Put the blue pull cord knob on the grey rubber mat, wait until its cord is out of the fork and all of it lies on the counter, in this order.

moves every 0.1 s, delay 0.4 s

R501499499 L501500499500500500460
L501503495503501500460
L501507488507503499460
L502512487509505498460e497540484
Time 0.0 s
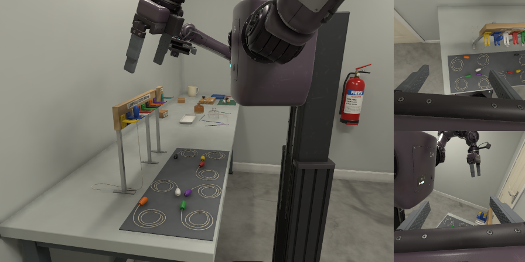C518 R486498507515507401406472483110e555512582 L474508399462590521533493594110e556455333

L503515491508505497460e500531489
R502500499 L503516497507505497462e503520494
R502500501 L502515502507505498500
L501514506506504498500e499512497
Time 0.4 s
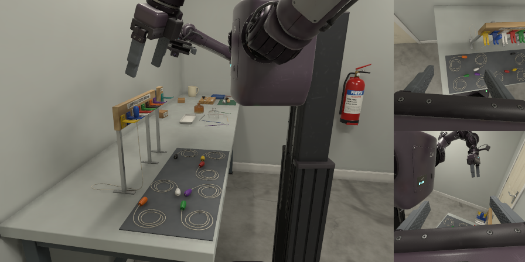C518 R486498507515507401406472483110e555512582 L474510396464589528536485592085e555463329

L501514509505504498500e492511497
L499512512504503499500
L498510514503502499500
L498509516
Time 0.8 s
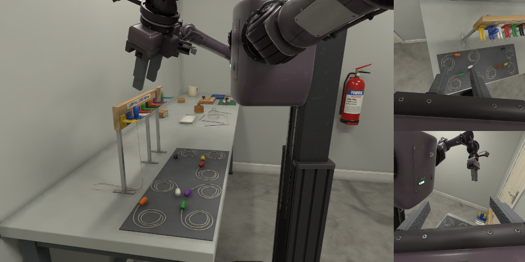C518 R486498507515507401406472483110e555512582 L474518396471586542543472586039e556475325

L496507518
L496505520500500500500e446549499
L495504522e447543506
L495502523499500500500e452522510
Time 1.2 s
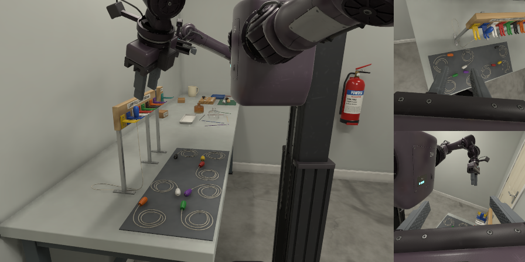C518 R486498507515507401406472483110e555512582 L473523402474584547545468583039e551479324

L496501524498500500500e461503510
L496500525498499500500e464493511
L496500525497499501500e464490513
Re499498502 L495500524497499501500e466486515
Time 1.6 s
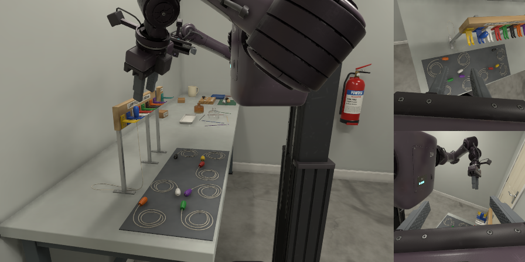C518 R485498506515507401406472483110e555512582 L470525412474584547545468583039e526497325

L495501524496499500500e466482517
L495501524495499500500e465480522
L495502524495499500500e468479523
L495505524494500500500e470476527
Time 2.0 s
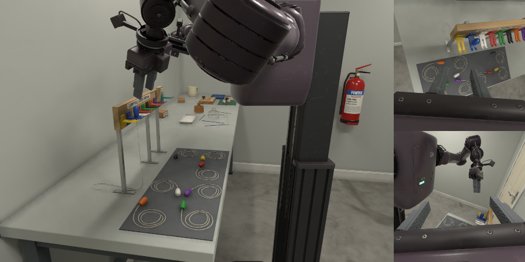C518 R486498507515507401406472483110e555512582 L467526424473586543545472585039e511492331

L496506523492500500500e470473531
L495508521491499500500e472473536
L494510519490499500500e476473536
L493511515489499500500e480474537
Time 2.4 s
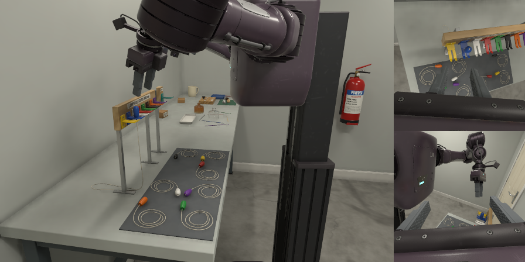C518 R486498507515507401406472483110e555512582 L465527434474589536543478587039e499485338

L492511512489498501500e483477538
L494508507492498501500e489485527
Le496494511
hold
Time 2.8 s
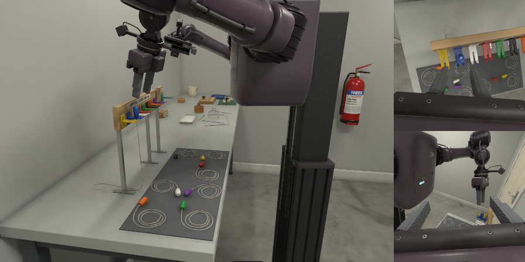C518 R486498507515507401406472483110e555512582 L462531443474594522543491590039e487473354

hold
hold
hold
hold
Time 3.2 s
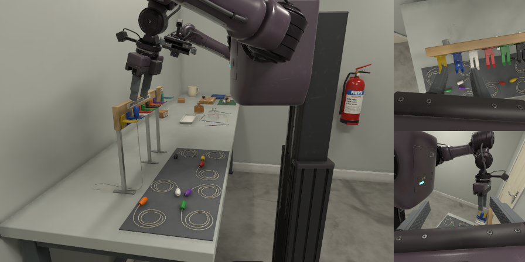C518 R486498507515507401406472483110e555512582 L459534446473595512541500591039e482466365

L502499500
hold
hold
hold
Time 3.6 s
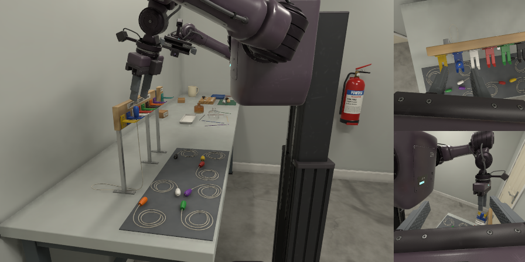C518 R486498507515507401406472483110e555512582 L459534446473595512541500591039e482466365

hold
L497512500e501497502
L494524501500501500500e501494504
L494525502e500494506
L495520501500500501460e499494506
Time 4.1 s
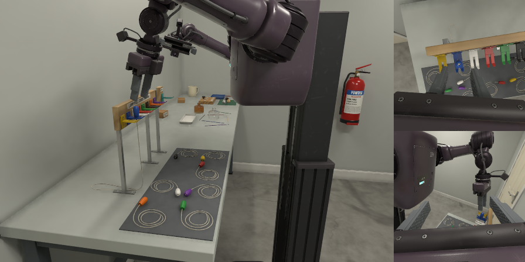C518 R486498507515507401406472483110e555512582 L459534446473595512541500591039e482466365

L498511500e500494504
L500503500e501494503
L501501499e502494502
Le502494501
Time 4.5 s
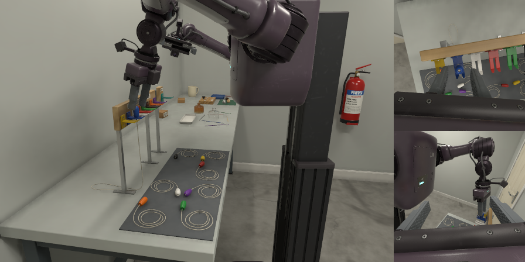C518 R486498507515507401406472483110e555512582 L457543447473596512541500591039e482463367

hold
hold
hold
hold
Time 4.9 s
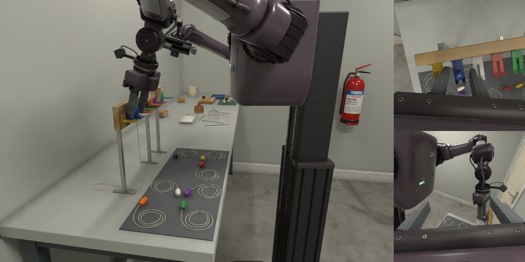C518 R486498507515507401406472483110e555512582 L456546447472595512541501591021e483460368

hold
hold
hold
L501499498
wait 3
L504493498
L509487498501500500500
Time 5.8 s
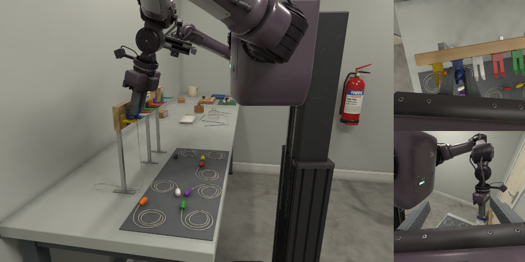C518 R486498507515507401406472483110e555512582 L456546447472595512541500591016e483460368

L519490496
L528496494
L530499493
L525499494e504495498
L514500497
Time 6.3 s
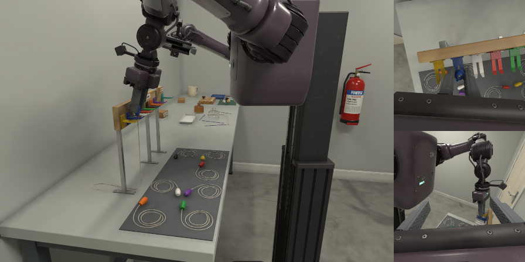C518 R486498507515507401406472483110e555512582 L458542447472595513541500591016e485458366

L505500499
hold
hold
L502500501
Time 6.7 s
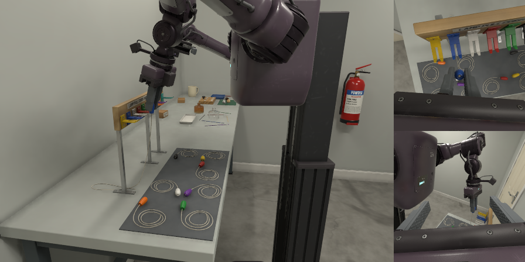C518 R486498507515507401406472483110e555512582 L469542444472595513541500591016e487457364

L505503511501501501500
L507507524502501503500
L509512536503501506500
L510515543503502507500
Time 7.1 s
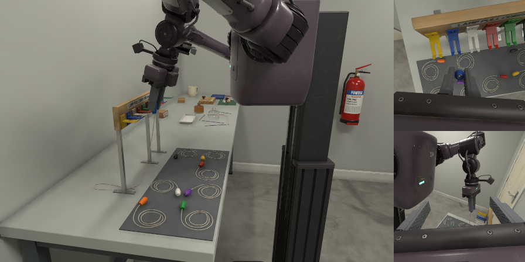C518 R486498507515507401406472483110e555512582 L470542445472595513541500591016e487457365

L509519543504502508500e486504553
L508524540505502509500e490507554
L507528537505502509500
L506531535504502508500
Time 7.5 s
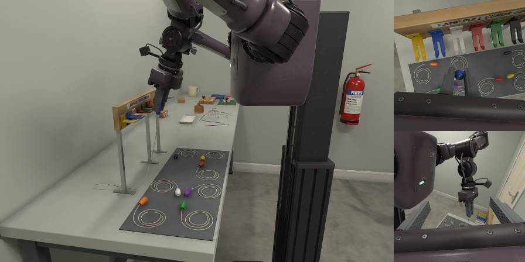C518 R486498507515507401406472483110e555512582 L472545455468594515542500591016e482457376

L505534532504502507500
L504537530503501505500
L503538529
L503538529501501501500e498543528
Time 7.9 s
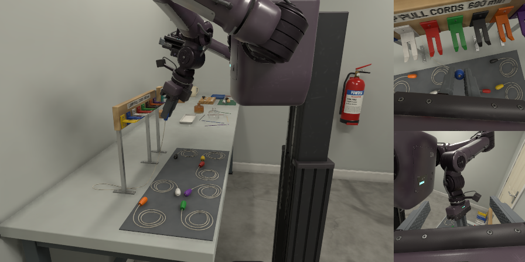C518 R486498507515507401406472483110e555512582 L475556474457588522545500589016e476460401

L504539527e496556516
L506540523e498562511
L509542517e504562507
L513542509e506559500
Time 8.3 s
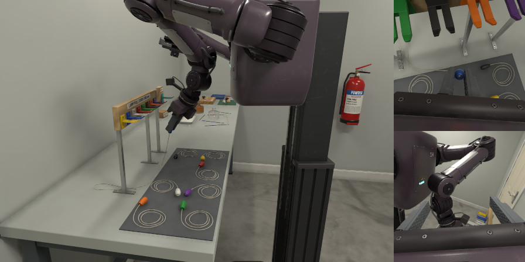C518 R486498507515507401406472483110e555512582 L477574490452584525547500588016e475477423

L515537499e507551493
L514530491e506540488
L511523490e505531487
L506516493500500500515e504522489
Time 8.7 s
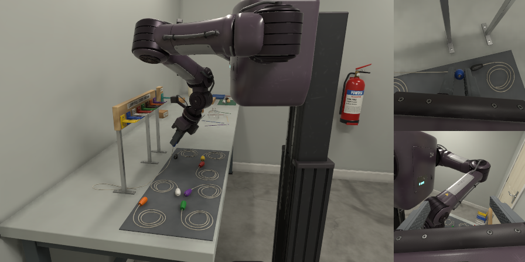C518 R486498507515507401406472483110e555512582 L480591500452584526547500588016e476497427

L503508496500500500510e503514492
Le502509494
L501501499
hold
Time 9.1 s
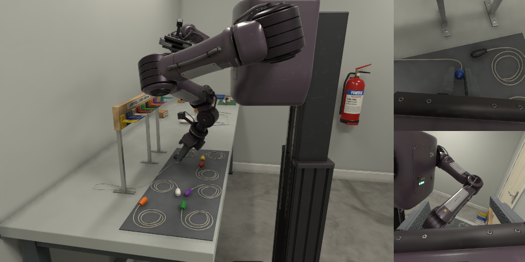C518 R486498507515507401406472483110e555512582 L485604499451583526547500588016e478516423

hold
hold
hold
L503490498500500500514
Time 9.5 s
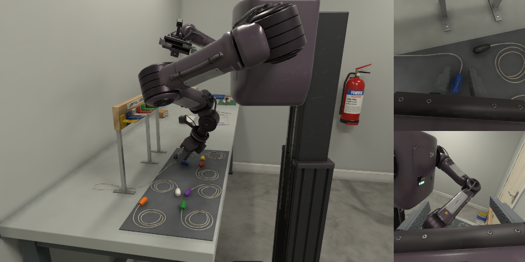C518 R486498507515507401406472483110e555512582 L486607498451583526547500588029e479521420

L504482498
L503487498e504515490
Le511532482
Le515536480
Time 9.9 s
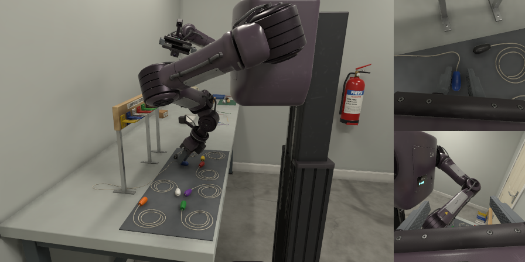C518 R486498507515507401406472483110e555512582 L486607498451583526547500588026e479521420

Le517532481
Le518529482
Le518525483
Le517521484
